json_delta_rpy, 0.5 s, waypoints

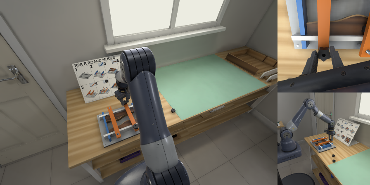R 570 -34 859, 0 1 -100, -27 96 1, 31. Base. Camera 15 119 1524, 64 -30 -71, -42 -91 0

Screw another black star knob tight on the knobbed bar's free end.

{"arm": {"position": {"x": 0.3, "y": -0.4, "z": -0.8}, "rotation": {"roll": -0.1, "pitch": 0.2, "yaw": -61.4}, "grip": 0.00}, "base": {"forward": 0.1, "left": 0.0, "turn_left": 0.0}}
